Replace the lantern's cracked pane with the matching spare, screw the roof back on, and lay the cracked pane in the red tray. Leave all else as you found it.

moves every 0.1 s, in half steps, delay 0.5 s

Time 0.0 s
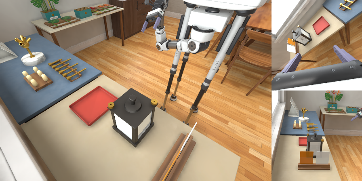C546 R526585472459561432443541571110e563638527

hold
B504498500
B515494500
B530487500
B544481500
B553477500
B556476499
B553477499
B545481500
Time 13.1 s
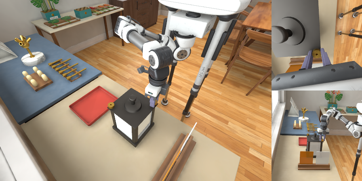C546 R526617347500600500542500591027e491565430

R502500501500370500500e501498498
R502500501500368500500e498506499
R502500501500370500500e502494501
R502500501500370500500e498506499
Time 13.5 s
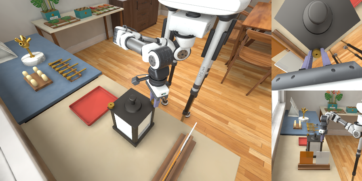C546 R526617347500600500466500594027e487576427

R502500501500370500500e502492504
R500500503500368500500e499504502
R500500503500368500500e502492504
R500500503500370500500e498506499
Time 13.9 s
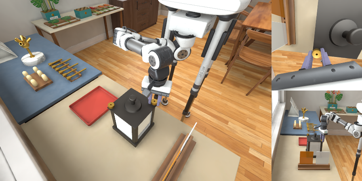C546 R526617347500600500402500522027e487577426

R502500501500370500500e500496503
R500500500500370500500e498506499
R500500500500370500500e502494501
R500500500498370499500e498506503
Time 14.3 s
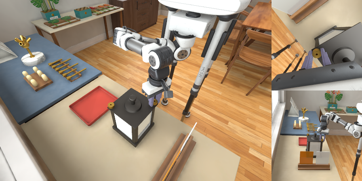C546 R526617347500600500422500438027e487577426

R500500500498368499500e501494506
R500500500500368500500e498506499
R500500500500370500500e500496503
R500500500500370500500e497508500
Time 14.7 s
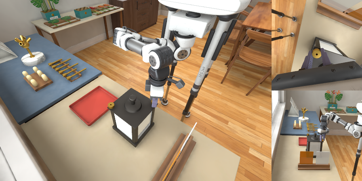C546 R526617347500600500500500400027e487577426

R500500500500370500500
R500502500500370500500
R500502500498396499500
R502502501500442500500
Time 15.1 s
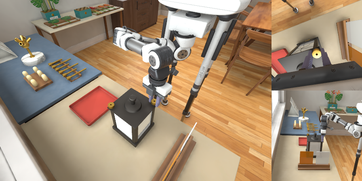C546 R526617347500600500578500437027e487577426

R502502501500482500500
hold
hold
R502502501500500500511
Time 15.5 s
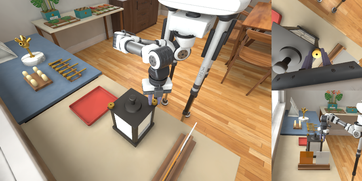C546 R526617347500600500598500520027e486581425

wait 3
R500502500500502500500
hold
R500500500500528500500
R500498500500574500500e506466512
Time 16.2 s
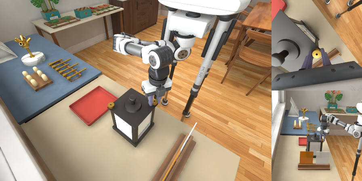C546 R526617347500600500594500535027e485584424

R500498500500614500500
R500498500500628500500
R500500500500630500500
R498500499500630500500
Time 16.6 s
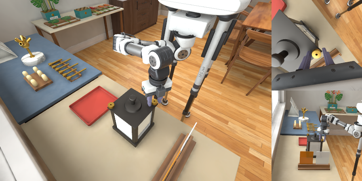C546 R526617347500600500594500535038e485584424

R500500500500632500500
R500500500500630500500e508474509
R500500500500630500500e505486507
R500500500498630499500e499502502
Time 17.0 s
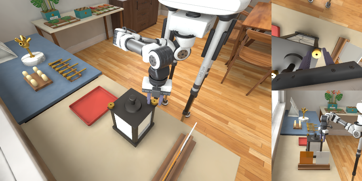C546 R526617347500600500596500471038e487577426

R500500500500632500500e498504499
R500500500500630500500e499500502
R500500500500630500500e498506499
R500500500500630500500e502494504
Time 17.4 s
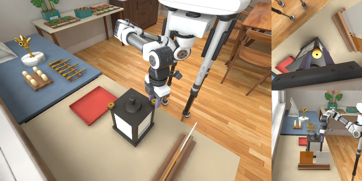C546 R526617347499600501537501407038e489568429

R500500500500630500500e500500500
R498500499500630500500e503492502
R500500500500630500500e498504499
R500500500500632500500e500502500
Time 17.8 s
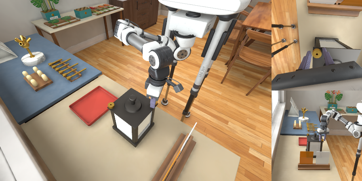C546 R526617347500600500451500413038e489568429

R500500500500632500500e498504499
R500500500500630500500e498504499
R500500500500630500500e502496501
R500500500500630500500e498504499
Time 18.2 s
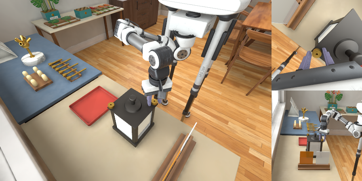C546 R526617347500600500401500483038e489568429

R500500500500630500500e503492502
R500500500501630498500e500500500
R500500500501632498500e505486504
R500500500500632500500e511474506
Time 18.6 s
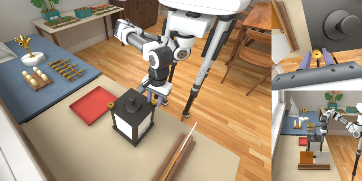C546 R526617347500600500426500567038e489569429

R500500500500604500462e509476505
R502500501500556500500
R500500500
hold
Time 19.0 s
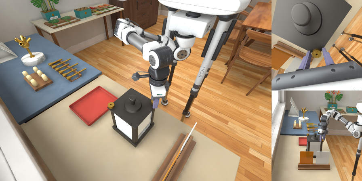C546 R526617347500600500505500600038e490568429

hold
hold
R500500500500472500500
R500498500500426500500e487536490
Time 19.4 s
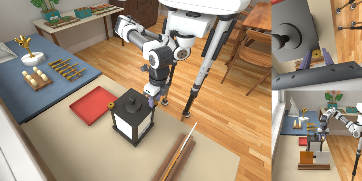C546 R526617347500600500568500573030e491564430

R500498500500386500500
R500496500500372500500
R500496500500370500500
R500494500500370500500e493526487
R500494500500370500500e495516493
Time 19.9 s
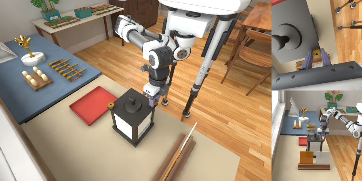C546 R526617347500600500564500576027e491565430

R500494500500370500500e500498500
R500494500500370500500e500502497
R500494500500370500500e502494501
R500494500500370500500e500502497
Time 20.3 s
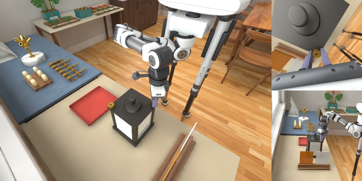C546 R526617347500600500488500599027e487575427

R500494500498370499500e502496501
R500494500498368499500e500500500
R500494500498368499500e502496501
R500494500500370500500e498504499
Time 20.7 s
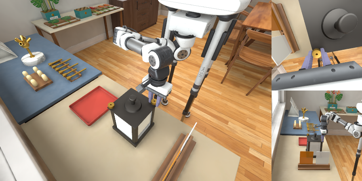C546 R526617347500600500415500553027e487576426

R500494500500370500500e500498500
R502494501498370499500e500500500
R502494501498368499500e502492504
R502494501500368500500e499502502
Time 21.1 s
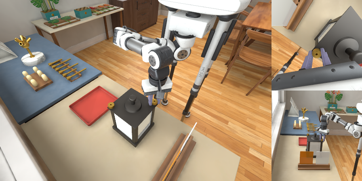C546 R526617347500600500405500467027e487576426

R500494500500370500500e502492501
R500494500500370500500e498504499
R500494500500370500500e502492501
R502494501500368500500e498506499
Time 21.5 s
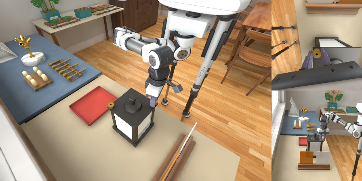C546 R526617347500600500466500406027e487577426

R502494501498370499500e502492504
R502494501500370500500
R502494501500370500500e495520493
R502494501500396500500
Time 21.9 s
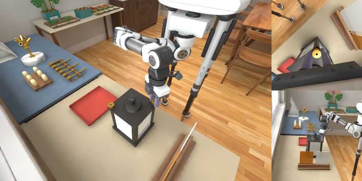C546 R526617347500600500552500415027e487576426

R502494501500442500500
hold
hold
hold
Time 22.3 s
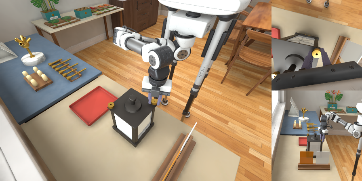C546 R526617347500600500599500487027e487577426

R502494501500500500511
hold
hold
hold
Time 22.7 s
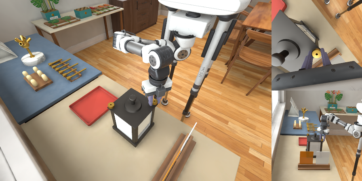C546 R526617347500600500594500535027e486581425

hold
R498502499
R498502499500526500500
R500502500500570500500
R499502502500606500500
R500502500500618500500
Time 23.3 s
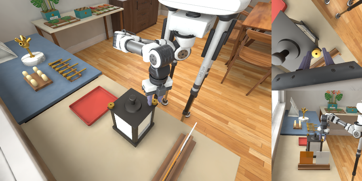C546 R526616347499600500594501535038e486581424

R500502500500620500500e512454517
R500502500500622500500
R499502502498622499500e512464514
R500500500498622499500e505486507
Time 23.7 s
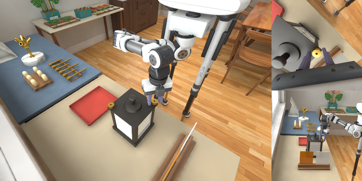C546 R526616347499600500599501515038e486579425

R500500500500620500500e500498503
R500500500500620500500e501498498
R500500500500622500500e498506499
R500500500500622500500e502496501
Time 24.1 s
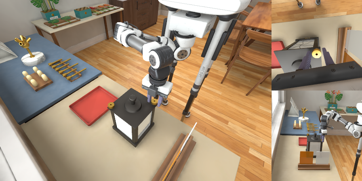C546 R526617347499600500578501438038e489570428

R500500500501622498500e498504499
R500500500500620500500e502494501
R500500500500620500500e497506500
R500500500500622500500e502498501
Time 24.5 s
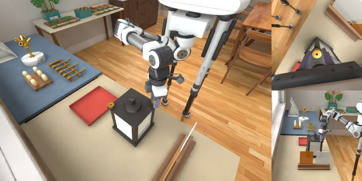C546 R526617347500600500507500400038e489568429

R500500500500622500500e498508496
R500500500500622500500e502496501
R500500500500620500500e498502499
R500500500500622500500e503492502
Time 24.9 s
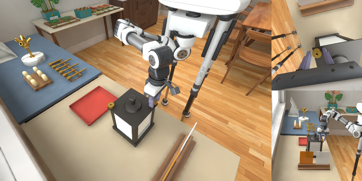C546 R526617347500600500431500428038e489568429

R500500500500622500500e500502500
R500500500500622500500e500502500
R500500500500620500500e497506498
R500500500500620500500e500500500
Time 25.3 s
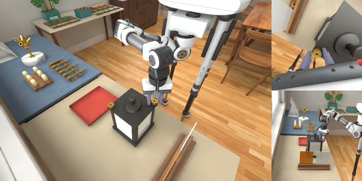C546 R526617347500600500400500502038e489568429

R500500500500620500500e500498500
R500500500501622498500e502496501
R500500500501622498500e500496503
R500500500500622500500e508482503
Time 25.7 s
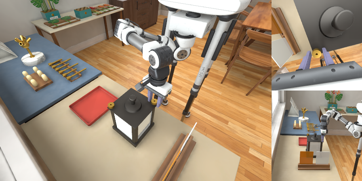C546 R526617347500600500435500576038e489568429

R500500500500596500462
R500498500500552500500
hold
hold
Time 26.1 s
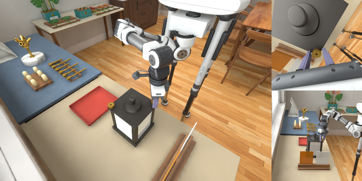C546 R526617347500600500511500599038e489568429

hold
hold
R500500500500474500500
R500500500500426500500
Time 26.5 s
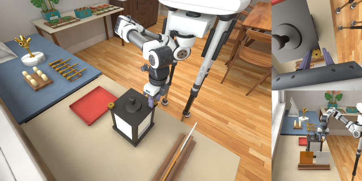C546 R526617347500600500569500573038e491564430

R500498500500386500500
R500498500500372500500e481558482
R500496500500370500500
R502496501500370500500e490538487
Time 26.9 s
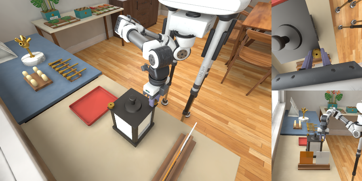C546 R526617347500600500569500572027e491564430

R502494501500370500500e497512495
R502494501500370500500e500502497
R502494501500370500500e501496498
R502494501500368500500e502490504
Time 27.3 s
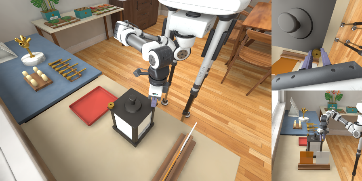C546 R526617347500600500522500597027e488572428

R502494501498368499500e502496501
R502494501498370499500e502496501
R500494500500370500500e498504499
R500494500500370500500e502494501
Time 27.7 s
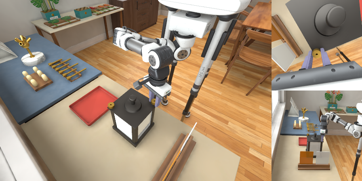C546 R526617347500600500430500571027e487577426

R500494500500370500500e500502497
R500494500500370500500e500494503
R500494500498368499500e500500500
R500494500498370499500e502496501
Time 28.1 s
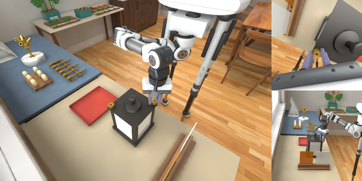C546 R526617347500600500401500490027e487577426

R500494500500370500500e498504499
R500494500500370500500e502494501
R500494500500368500500e500500500
R500494500500370500500e502490504
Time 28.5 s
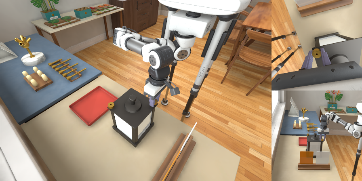C546 R526617347500600500445500416027e487577426

R500494500500370500500e498502499
R500494500498370499500e502494501
R500494500498368499500e498506499
R500494500498368499500
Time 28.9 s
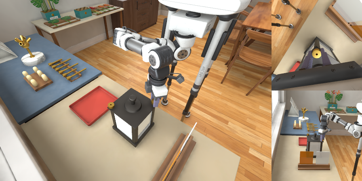C546 R526617347500600500531500405027e487577426

R500496500500396500500
R500496500500444500500
hold
hold
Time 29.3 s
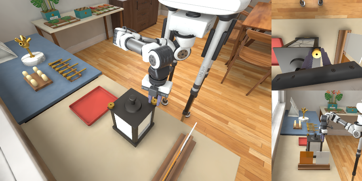C546 R526617347500600500594500465027e487577426

hold
R500496500500500500511
hold
hold
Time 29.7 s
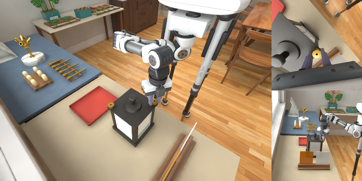C546 R526617347500600500595500531027e486581424

hold
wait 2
R500500500500524500500
R502502501500568500500
R502502501500606500500
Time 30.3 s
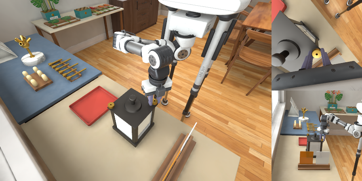C546 R526616347500600500594500533034e486581424

R500502500500620500500e511454519
R498502499500620500500
R499502502500620500500
R500502500500620500500e511466512
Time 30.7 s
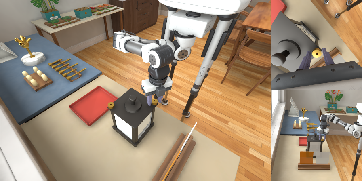C546 R526616347500600500596500529038e486581424

R500500500500622500500e508482503
R500500500500622500500e498504499
R500500500500620500500e500498503
R500500500500620500500e499502502
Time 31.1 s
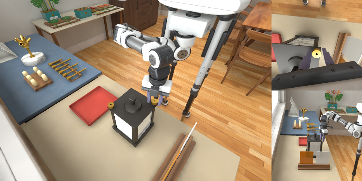C546 R526617347500600500589500455038e488572427

R500500500500620500500e503494502
R500500500500622500500e497504500
R500500500500622500500e503494500
R500500500500620500500e499502502
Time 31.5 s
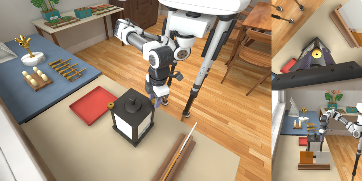C546 R526617347500600500527500404038e489568429

R500500500500620500500e502498501
R500500500500596500462e497504500
R500500500500552500500
R500500500500516500500
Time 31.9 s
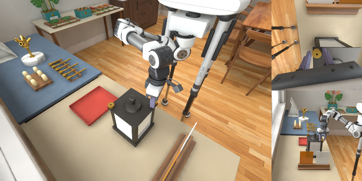C546 R526617347500600500447500415038e489568429

hold
hold
hold
R500498500500474500500
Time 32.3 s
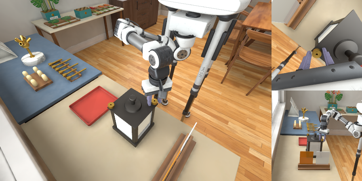C546 R526617347500600500404500471038e489568429

R500498500500430500500
R500496500500396500500
R500496500500382500500
R500494500500380500500e492532488
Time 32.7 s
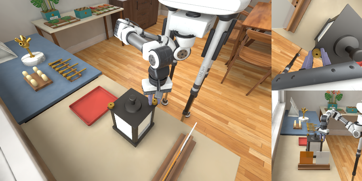C546 R526617347500600500401500484027e489568429

R500494500500378500500e497514495
R502494501498378499500e500502500
R502494501498378499500e502494501
R502494501500380500500e502494501
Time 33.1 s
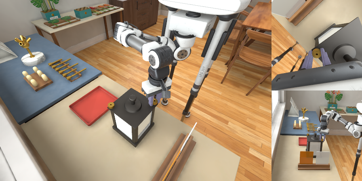C546 R526617347500600500415500447026e488572428

R502494501500380500500e502494501
R502494501500380500500e498508496
R502494501500378500500e500498500
R500494500500378500500e500502497
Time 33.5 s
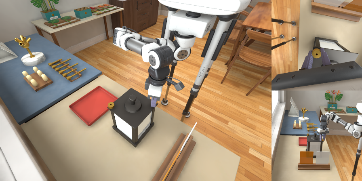C546 R526617347500600500482500402026e487577426

R500498500500378500500e502492504
R500500500500380500500
R500500500500380500500e495522493
R500502500500404500500
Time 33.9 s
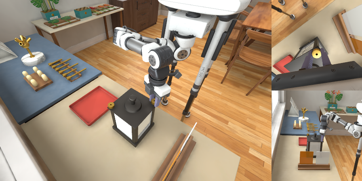C546 R526617347500600500560500420026e487577426

R500500500500448500500
R502500501500484500500
hold
hold
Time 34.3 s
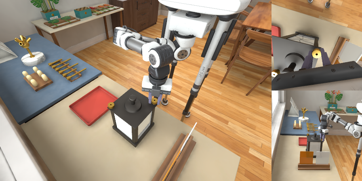C546 R526616347500600500600500490026e487577426

hold
hold
hold
R502498501
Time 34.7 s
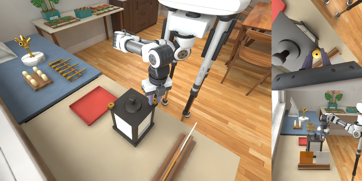C546 R526616347500600500594500533026e486581425

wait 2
R500472503500508500500
R495446506497522500500
R480426522489552504500
R462428541481580508500
R444442560474598507500
R438462571467606507500
R436484577465610505500
